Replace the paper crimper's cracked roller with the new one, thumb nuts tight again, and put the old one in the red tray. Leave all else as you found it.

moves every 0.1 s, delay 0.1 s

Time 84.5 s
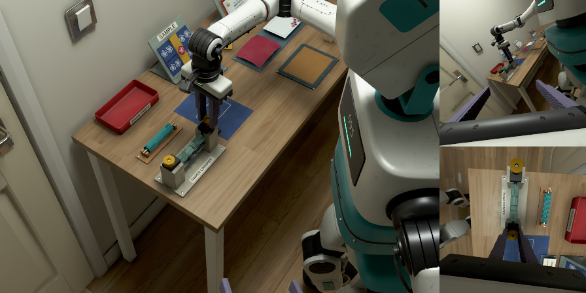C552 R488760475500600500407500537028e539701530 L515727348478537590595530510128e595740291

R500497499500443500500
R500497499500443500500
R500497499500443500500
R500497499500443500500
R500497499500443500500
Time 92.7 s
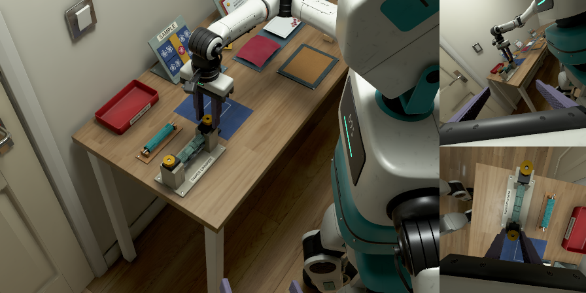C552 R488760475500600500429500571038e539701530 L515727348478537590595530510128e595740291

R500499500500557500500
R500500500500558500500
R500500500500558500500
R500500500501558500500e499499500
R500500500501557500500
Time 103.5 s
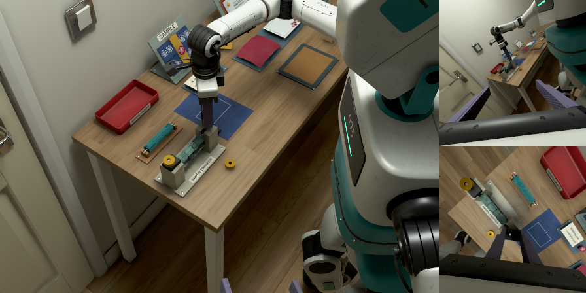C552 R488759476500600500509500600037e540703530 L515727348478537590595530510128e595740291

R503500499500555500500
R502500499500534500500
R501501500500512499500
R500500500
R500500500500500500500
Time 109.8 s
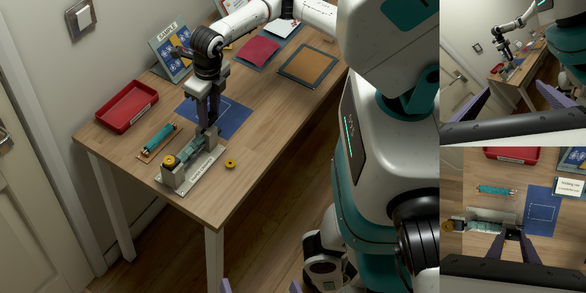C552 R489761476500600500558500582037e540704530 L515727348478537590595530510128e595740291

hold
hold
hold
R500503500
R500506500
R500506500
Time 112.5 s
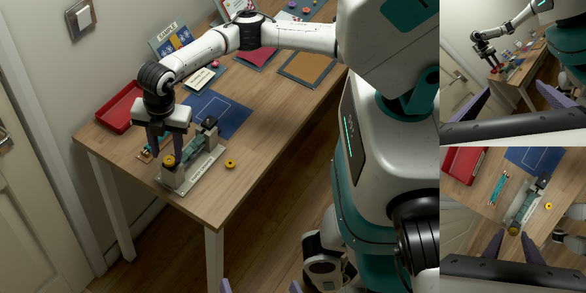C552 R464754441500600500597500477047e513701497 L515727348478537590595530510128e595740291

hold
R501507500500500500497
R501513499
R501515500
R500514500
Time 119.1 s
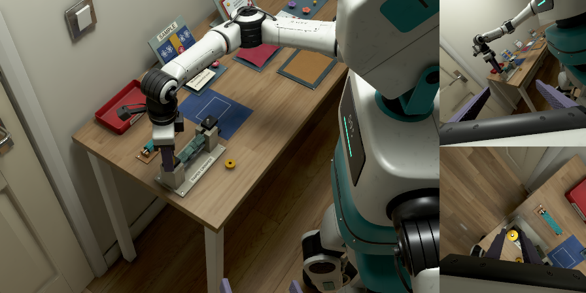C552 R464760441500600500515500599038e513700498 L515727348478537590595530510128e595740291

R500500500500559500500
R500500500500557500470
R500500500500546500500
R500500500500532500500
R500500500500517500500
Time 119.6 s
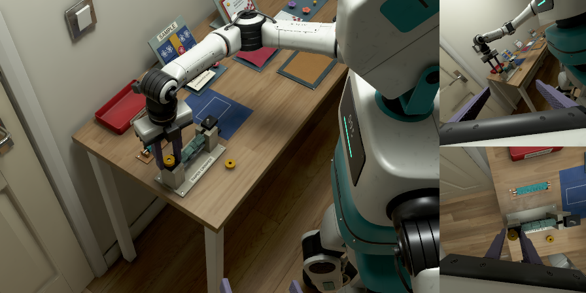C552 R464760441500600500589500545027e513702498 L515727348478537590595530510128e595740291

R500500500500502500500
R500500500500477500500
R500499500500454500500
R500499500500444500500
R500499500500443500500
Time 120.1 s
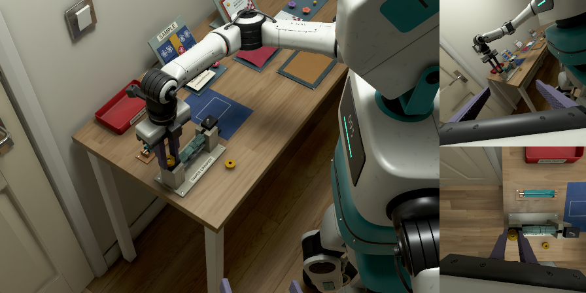C552 R464760441500600500542500591026e513701498 L515727348478537590595530510128e595740291

R501498500500443500500
R501498500500442500500
R501498500500442500500
R501497500500442500500
R501497501500442500500
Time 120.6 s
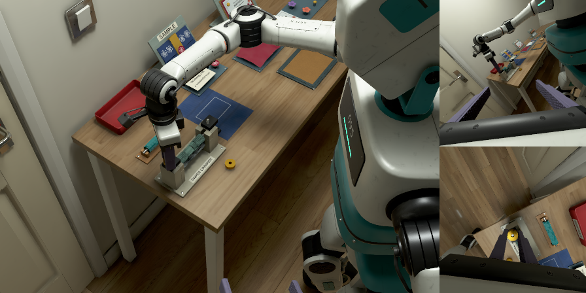C552 R464760441500600500448500585026e513699498 L515727348478537590595530510128e595740291

R500497501500443500500
R500497501500443500500
R500497501500443500500
R500497501500442500500
R500497501500442500500
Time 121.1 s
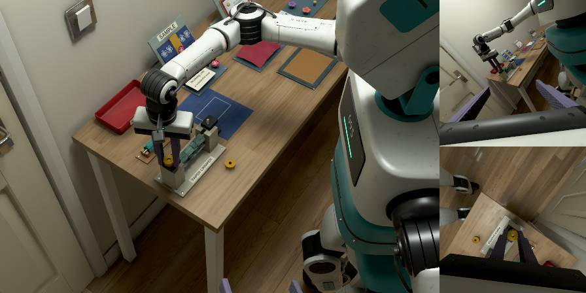C552 R465760441500600500402500482026e513697499 L515727348478537590595530510128e595740291

R500497501500443500500
R500497501500443500500
R499497501500442500500
R499497501500442500500
R499497501500443500500
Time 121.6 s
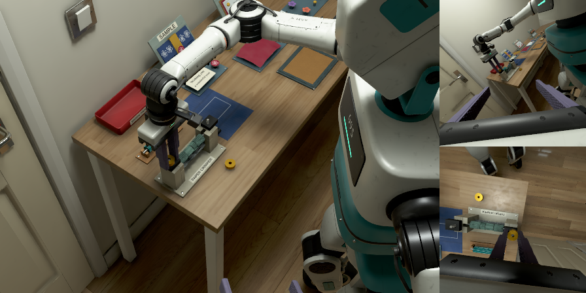C552 R465760441500600500471500404026e513695499 L515727348478537590595530510128e595740291

R499497501500443500500
R499497500500442500500
R499497500500446500500
R499497500500467500500
R499497500500489500500
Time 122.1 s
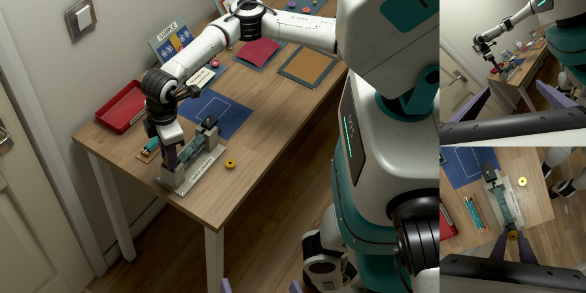C552 R465760441500600500551500414026e513694499 L515727348478537590595530510128e595740291

R499497500500498500500
hold
hold
R499497500500501500512
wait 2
R499497500500506500500
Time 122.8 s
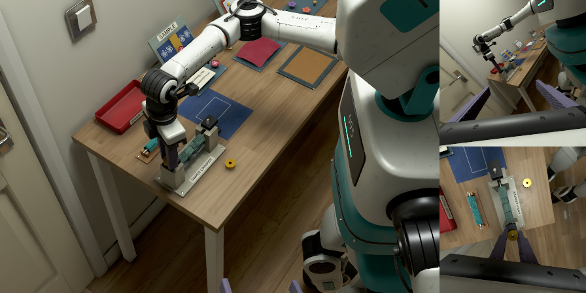C552 R464759441500600500553500415037e513694499 L515727348478537590595530510128e595740291

R500499500500526500500
R501502499500547500500
R501502500500557500500
R500501500500559500500
R500501500500559500500
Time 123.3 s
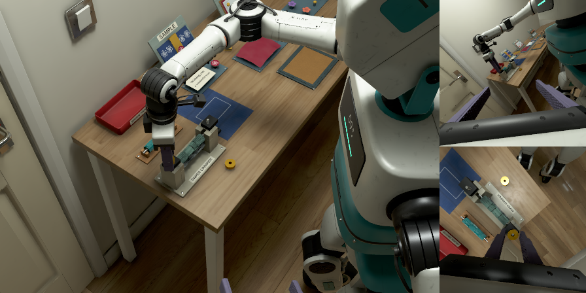C552 R464759441500600500484500401038e513695499 L515727348478537590595530510128e595740291

R500502500500558500500
R500501500500558500500
R500501500500559500500
R500501500500559500500
R500500500500559500500
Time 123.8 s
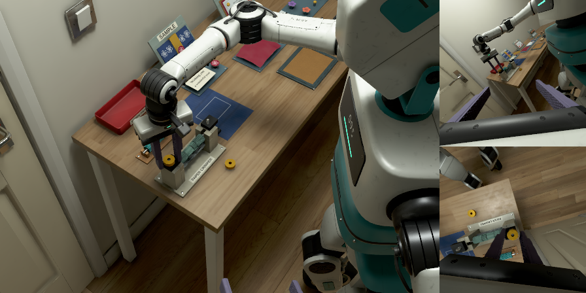C552 R464760441500600500404500471038e513697498 L515727348478537590595530510128e595740291

R500500500500559500500
R500500500500558500500
R500500500500558501500
R500500500500559501500
R500500500500559500500
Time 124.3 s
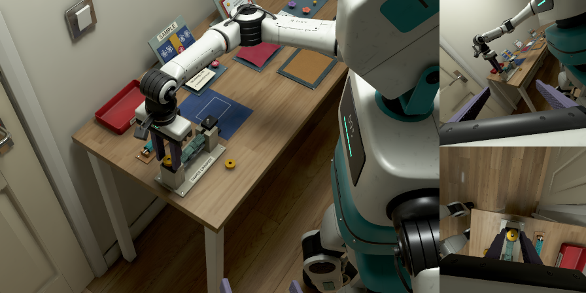C552 R464760441500600500432500573038e513699498 L515727348478537590595530510128e595740291

R500500500500559500500
R500500500500559500500
R500500500500558500500
R500500500500558500500
R500500500500557500470
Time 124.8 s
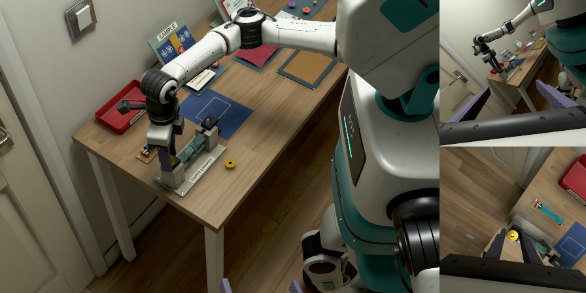C552 R464760441500600500536500593038e513701498 L515727348478537590595530510128e595740291

R500500500500546500500
R500500500500532500500
R500500500500517500500
R500500500500502500500
R500500500500476500500
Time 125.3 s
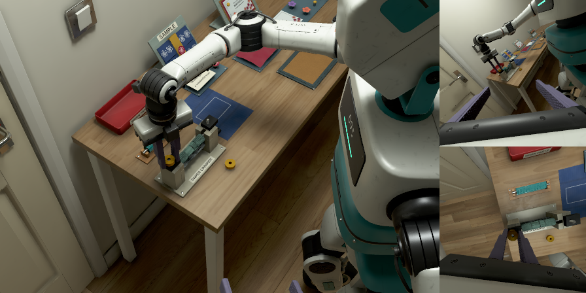C552 R464760441500600500584500554028e513702498 L515727348478537590595530510128e595740291

R500499500500453500500
R500499500500443500500
R501498500500441500500
R501498500500441500500
R501498500500441500500
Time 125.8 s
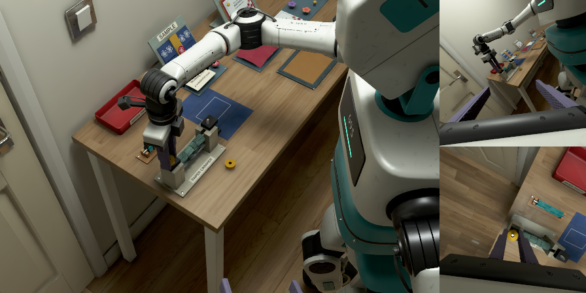C552 R464760441500600500507500600028e513700498 L515727348478537590595530510128e595740291

R501497500500441500500
R501497500500441500500
R501497501500441500500
R500497501500441500500
R500497501500441500500
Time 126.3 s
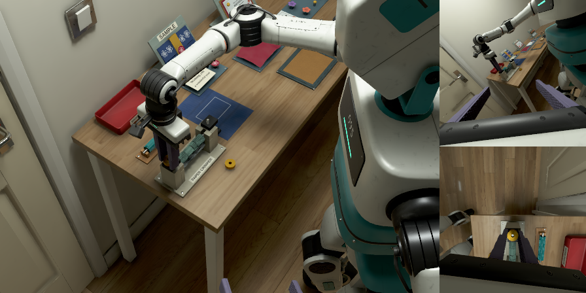C552 R464760441500600500413500550028e513698498 L515727348478537590595530510128e595740291

R500497501500442500500
R500497501500442500500
R500497501500441500500
R500497501500441500500
R499497501500441500500
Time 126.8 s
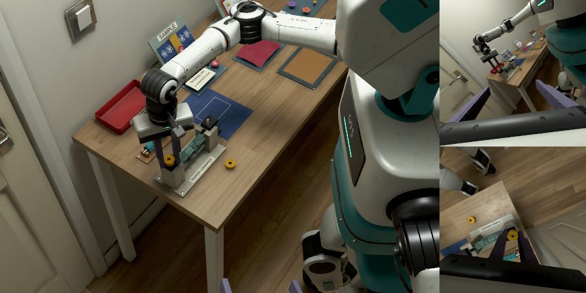C552 R465760441500600500417500444028e513696499 L515727348478537590595530510128e595740291

R499497501500441500500
R499497501500441501500
R499497501500441501500
R499497501500445501500
R499497500500466501500
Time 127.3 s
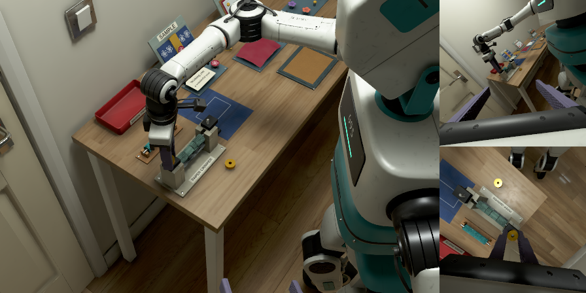C552 R465760441500600500514500401027e513695499 L515727348478537590595530510128e595740291

R499497500500488500500
hold
hold
R499497500500501501511
hold
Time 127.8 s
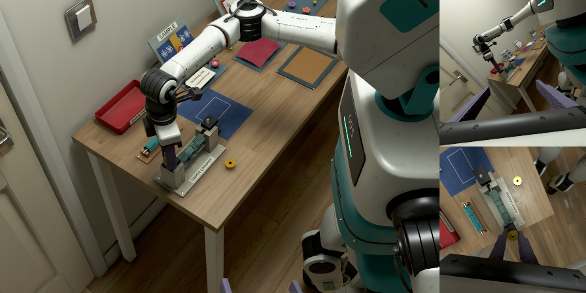C552 R465760441500600500533500406029e513695499 L515727348478537590595530510128e595740291

hold
R500499500500505500500
R501501500500524500500
R501502500500544500500
R500502500500553500500
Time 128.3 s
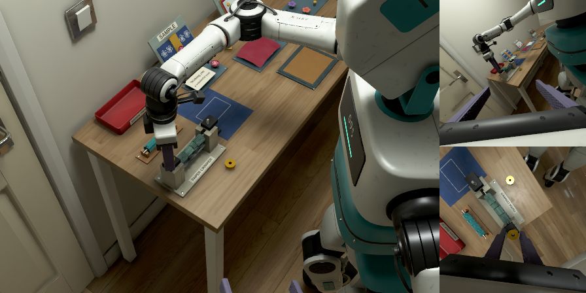C552 R464759441500600500488500401038e513695499 L515727348478537590595530510128e595740291

R500501500500555500500
R500501500500555500500
R500501500500555500500
R500501500500556500500
R500501500500555500500
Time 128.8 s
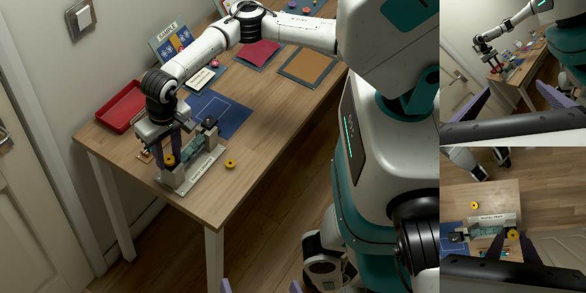C552 R464760441500600500408500461038e513696498 L515727348478537590595530510128e595740291

R500500500499555500500
R500500500500555500500
R500500500500555500500
R500500499500555500500
R500500500500555500500
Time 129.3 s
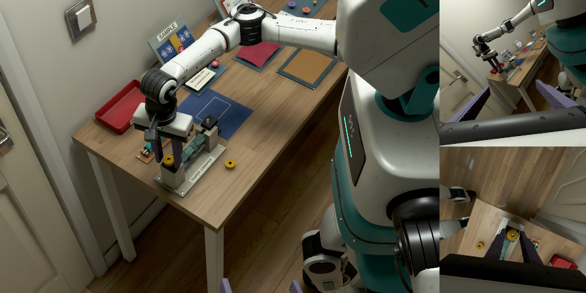C552 R464760441500600500420500561038e513698498 L515727348478537590595530510128e595740291

R500500500500555500500
R500500500500555500500
R500500500500555500500
R500500500501555500500
R500500500501555500500
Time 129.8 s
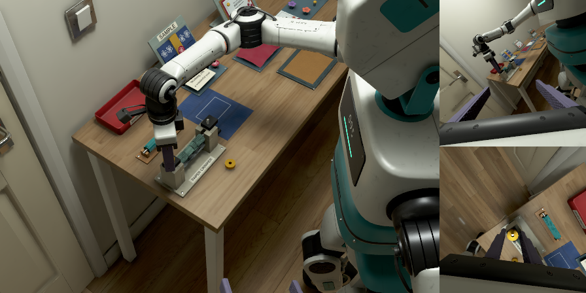C552 R464760441500600500502500600038e513700498 L515727348478537590595530510128e595740291

R500500500500555500500
R501500500500555500500
R500500500500556500500
R500500500500554500470
R500500500501544500500
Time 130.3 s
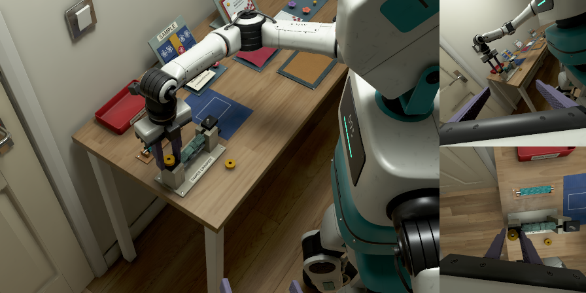C552 R464760441500600500591500541038e513702498 L515727348478537590595530510128e595740291

R500500500501531500500
R500500500500517500500
R500500500500502500500
R500500500500476500500
R500499500500453500500
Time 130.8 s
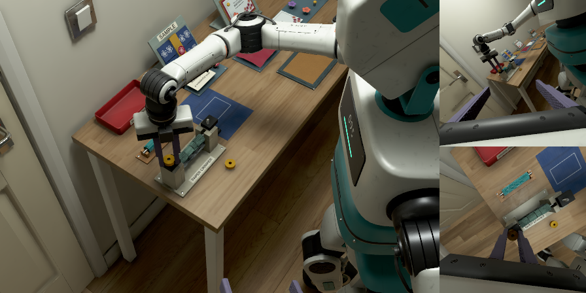C552 R464760441500600500594500535026e513703497 L515727348478537590595530510128e595740291

R500499500500443500500
R500498500499441500500
R500498500500441500500
R500498500500441500500
R500497500500441500500
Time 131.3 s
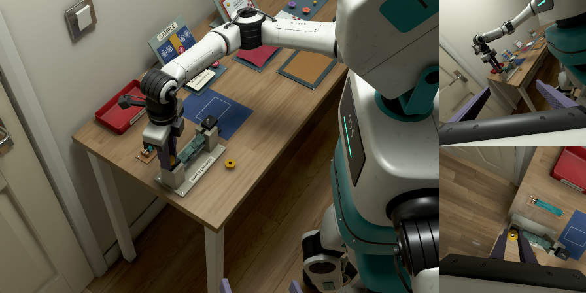C552 R464760441500600500511500599026e513700498 L515727348478537590595530510128e595740291

R500497500500441500500
R500497500500441500500
R500497500500441500500
R500497501500441500500
R500497501500441500500
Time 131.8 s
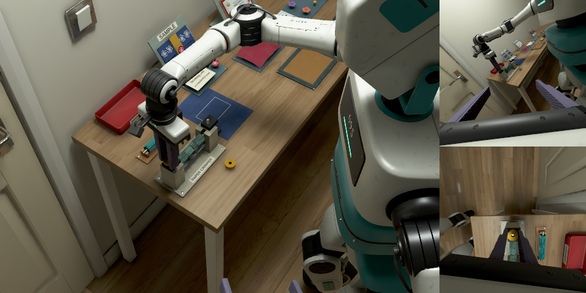C552 R464759441500600500410500543026e513698499 L515727348478537590595530510128e595740291

R500497501500441500500
R500497501500441500500
R500497501500441500500
R500497501500442500500
R500497501500442500500
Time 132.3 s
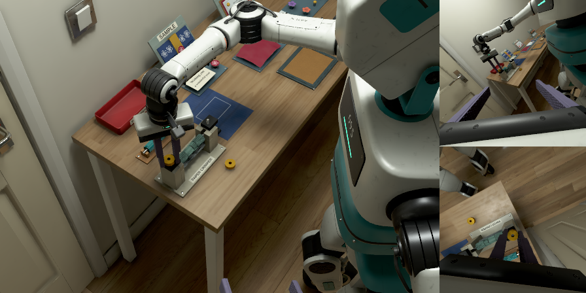C552 R465759441500600499415500447026e513696499 L515727348478537590595530510128e595740291

R500497501501441500500
R499497501501441500500
R499497501500441500500
R499497501500441500500
R500498500501445500500
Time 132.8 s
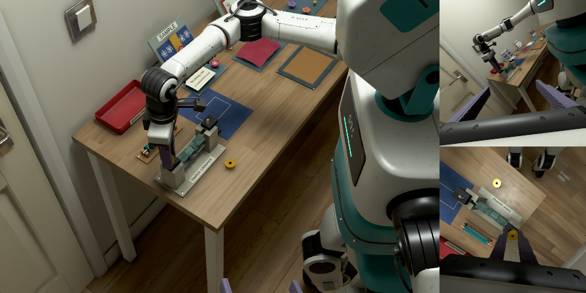C552 R464758441500600499511499401026e513694499 L515727348478537590595530510128e595740291

R500501500501466500500
R500501500500488500500
hold
hold
R500493500
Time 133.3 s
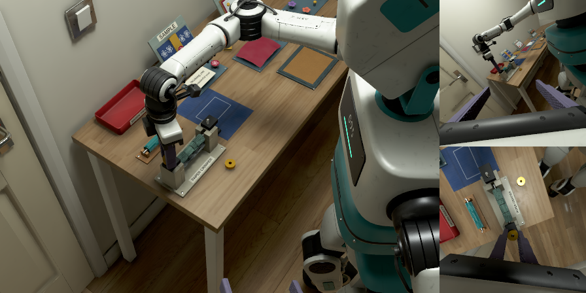C552 R464759441500600500541500409026e513694499 L515727348478537590595530510128e595740291

R503485499500502500500
R515483494500506500500
R529486489500511500500
R538495485500514500500
R541508484500515499500
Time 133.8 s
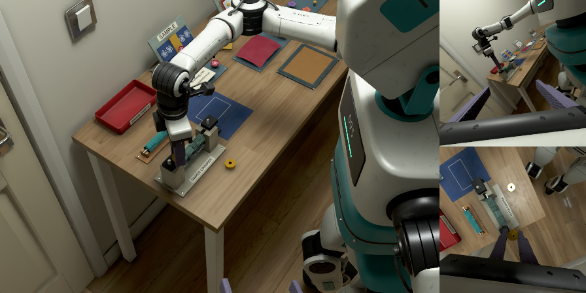C552 R478753436499600500524500403026e514692501 L515727348478537590595530510128e595740291

R533526487500515499500
R521539492500515499500
R510547496500515499500
R503548498500513500500
R500543499500511500500
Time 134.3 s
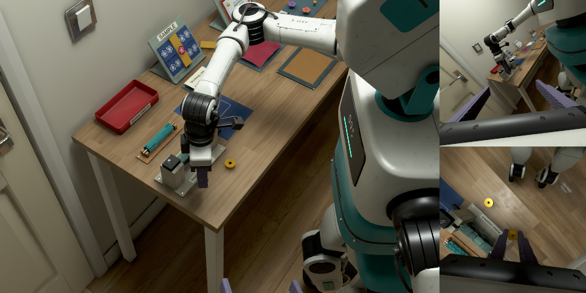C552 R486773433500600500499500400026e515703501 L515727348478537590595530510128e595740291

R500536500499509501500
R500525501499505501500
R500515501500502500517
R500507500
hold
